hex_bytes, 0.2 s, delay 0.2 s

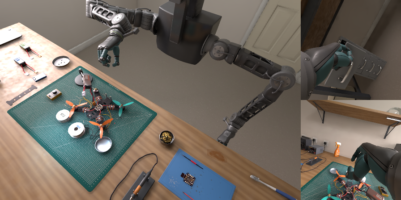R -147 484 555, 4 77 -63, -53 -52 -67, 10, tips 18 29 107, 18 65 108, 6 44 74, -10 40 66. L 508 1037 434, 1 89 -46, 82 26 51, 0, tips 33 -78 95, 29 -107 122, 5 -41 64, -10 -37 59. Base. Camera 1596, 4 78 62, 100 -5 0

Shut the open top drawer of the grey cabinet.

800800800800800800E458008008008008008008008008008008008007E56A688B7FE7C8775FFF8008008008057EC7F5800800800800800800800800800
